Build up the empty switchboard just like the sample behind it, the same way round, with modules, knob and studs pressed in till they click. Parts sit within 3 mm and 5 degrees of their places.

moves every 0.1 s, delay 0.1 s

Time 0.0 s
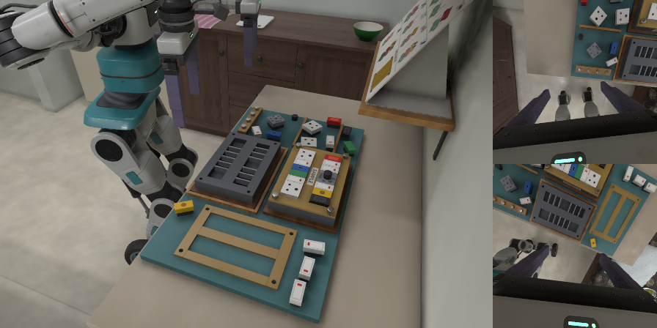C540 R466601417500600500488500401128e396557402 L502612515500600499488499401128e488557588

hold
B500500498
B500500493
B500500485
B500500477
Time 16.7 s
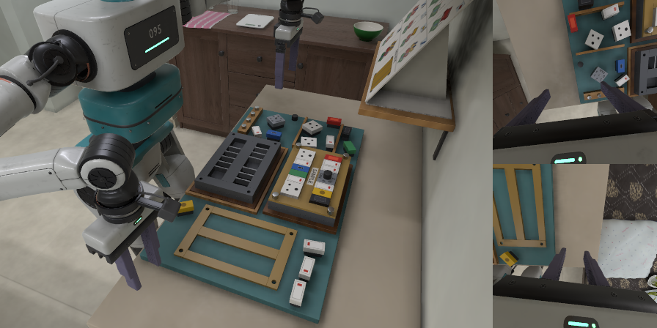C540 R452642339499600501455500411045e379587338 L530628510500600500461500408128e501572578

R512498508499494500500e514510499
R510497507499495500500
R507499505500496499500
R503500502
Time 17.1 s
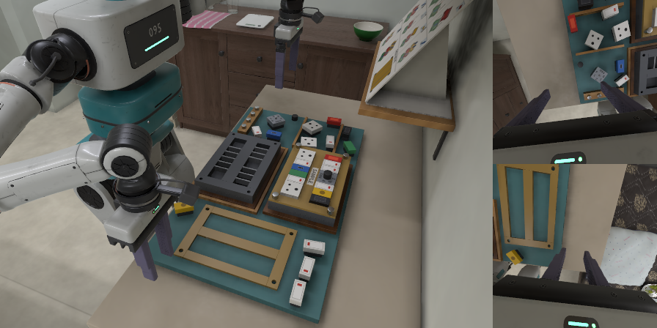C540 R458642343500600500464500407045e385592338 L531628510500600500461500408128e501572578

R501500501
hold
hold
R501500500
R505501503
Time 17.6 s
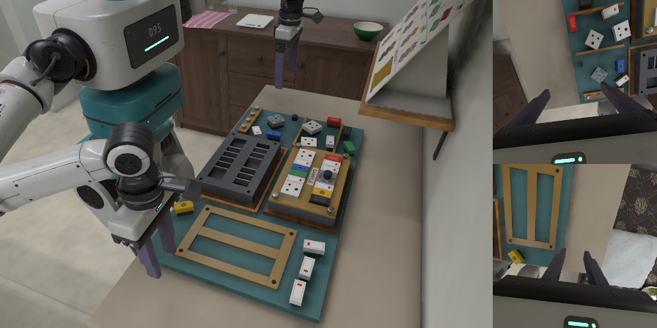C540 R459641344500600500465500406045e386592338 L530628510500600500461500408128e501572578

R511504509e514506500
R526510520e529507499
R540514529500501500500e544510501
R548516534e553511505
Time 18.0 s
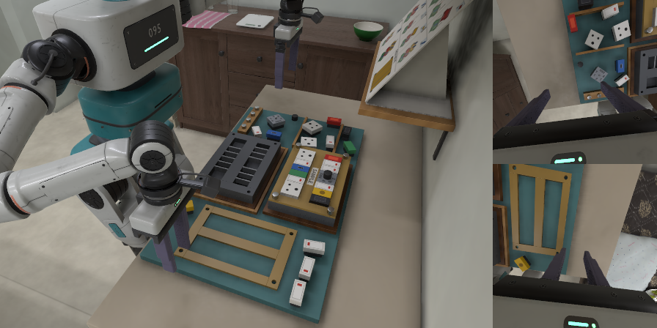C540 R467645350500600500465500406045e393595338 L530628510500600500461500408128e501572578

R549518536500501500500e554509509
R547517534e551510513
R541515530
R527511520
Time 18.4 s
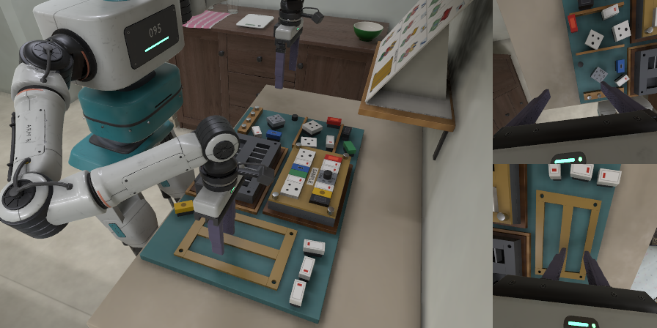C540 R488652365499600500464499407045e417600342 L530628510500600500461500408128e501572578

R513508510
R504507503
R501507501
R500505500
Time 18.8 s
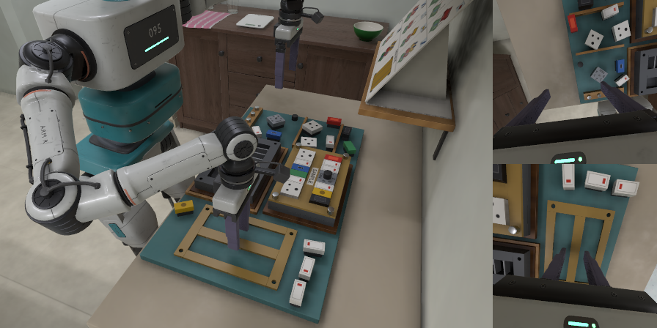C540 R494656369500600500464500407045e425603345 L530628510500600500461500408128e501572578

R499503500
R499502500
R500501500
hold
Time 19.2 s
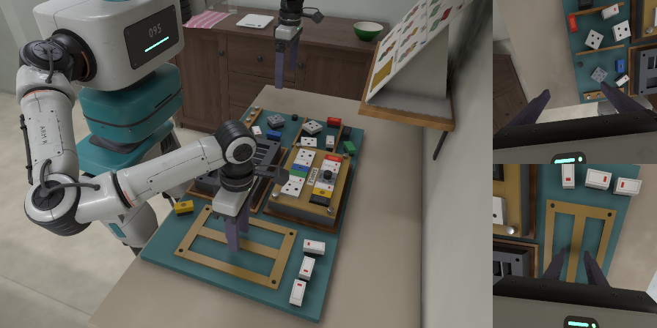C540 R494657369500600500464500407045e424603345 L530628510500600500461500408128e501572578

hold
R500504501
R500509501
R500512500
R501511500
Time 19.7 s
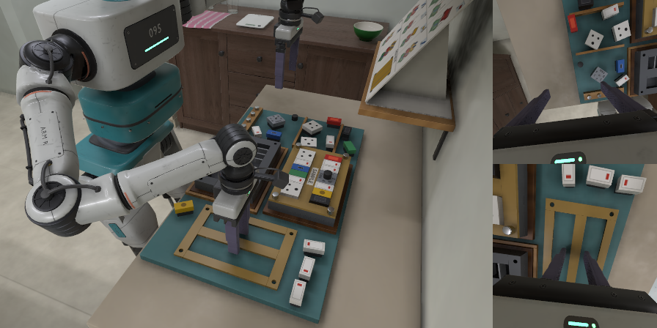C540 R494660370500600500464500407045e424604345 L530628510500600500461500408128e501572578

R500507500
hold
hold
R500503500
R500500500500500500460
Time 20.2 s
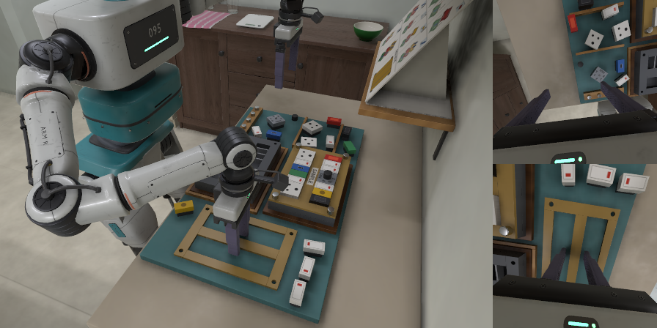C540 R494661370500600500464500407045e424604346 L530628510500600500461500408128e501572578

R500500500500500500460
R500500500500500500460
hold
hold
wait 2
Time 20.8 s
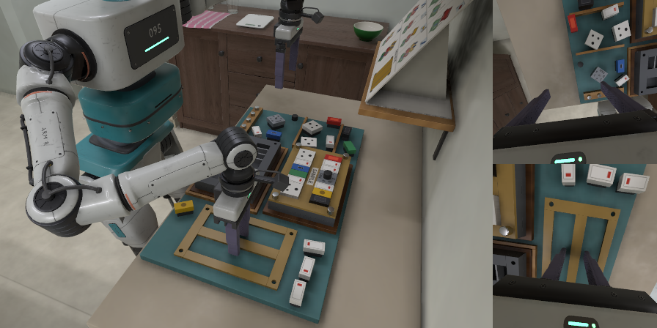C540 R494661370500600500464500407045e424604346 L530628510500600500461500408128e501572578

R500500500500500500461
hold
hold
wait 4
R501491500
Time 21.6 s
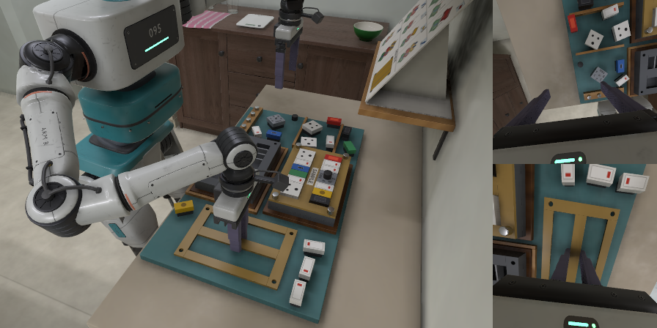C540 R494661370500600500464500407024e424604346 L530628510500600500461500408128e501572578

R501481502500501500500
R501467510500508500500e509482497
R500460522500516500500e514473497
R500469540500528500500e521483504
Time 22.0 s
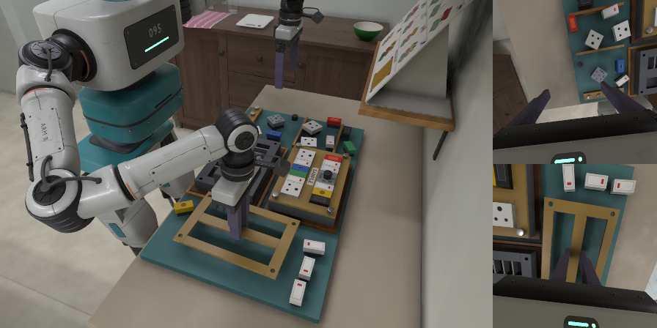C540 R494650373500600500456500410024e426600345 L530628510500600500461500408128e501572578

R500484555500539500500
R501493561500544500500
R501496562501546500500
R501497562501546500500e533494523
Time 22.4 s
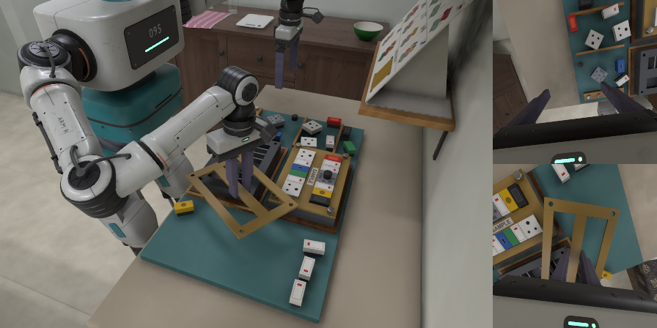C540 R494643397500600499413499451024e438598350 L530628510500600500461500408128e501572578

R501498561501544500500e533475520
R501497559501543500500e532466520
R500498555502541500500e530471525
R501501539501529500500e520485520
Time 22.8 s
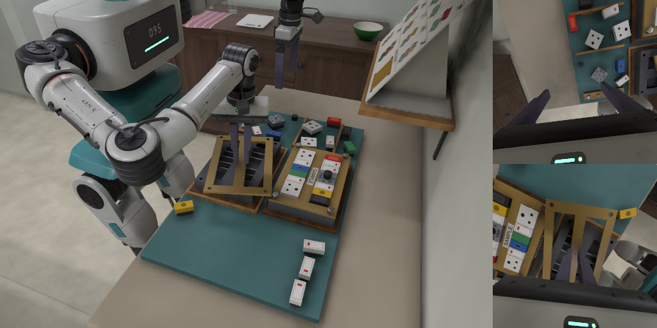C540 R495642423499600499401500515004e453590361 L530628510500600500461500408128e501572578

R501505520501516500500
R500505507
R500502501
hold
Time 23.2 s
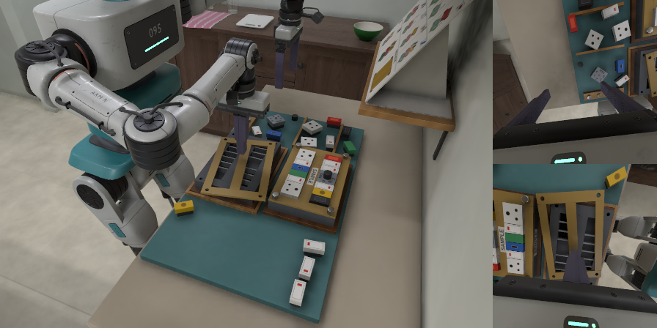C540 R495643432499600499407500536000e459586367 L530628510500600500461500408128e501572578

R500500500500500500540
R500500498500496500540
R501501495500490500540
R501502492500487499540
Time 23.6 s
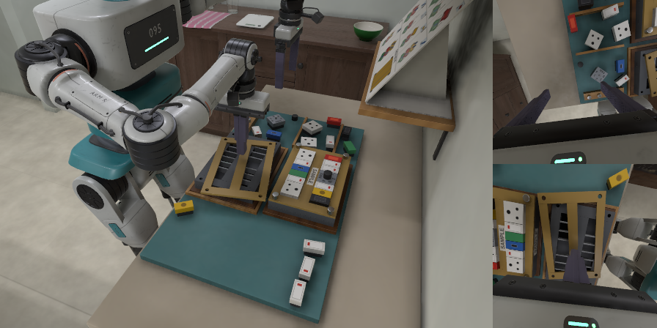C540 R495643431499600499405500532000e459586367 L530628510500600500461500408128e501572578

R501502489501487499540
R501502489501491500526
R502501490
R501502493
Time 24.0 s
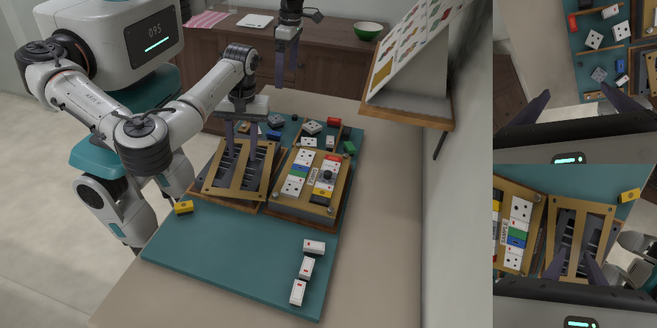C540 R496644427500600500401500517045e456586364 L530628510500600500461500408128e501572578

R500503495
R500503498
R500503500
hold
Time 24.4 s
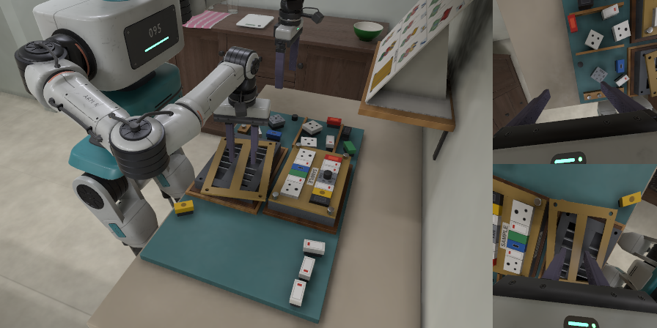C540 R496645425500600500401500517045e455587362 L530628510500600500461500408128e501572578

R500501500
R500501500
hold
hold
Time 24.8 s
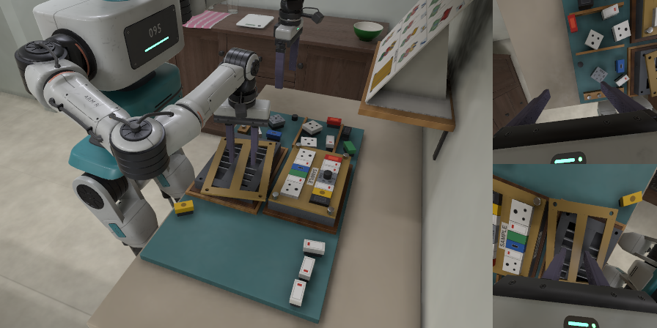C540 R496646425500600500401500517045e455587362 L530628510500600500461500408128e501572578

R499501498
R497503496
R498506496
R500507498
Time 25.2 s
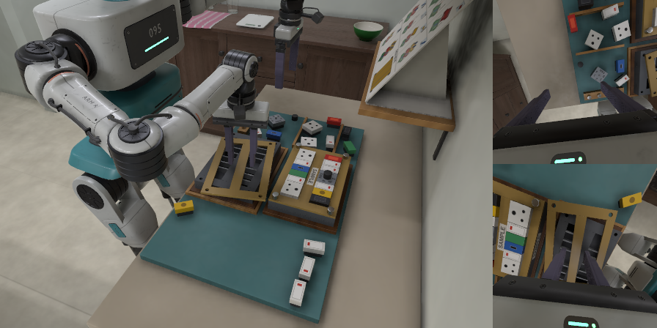C540 R495647424500600500401500517045e454588361 L530628510500600500461500408128e501572578

R500507500
R500507500
R500505500
hold
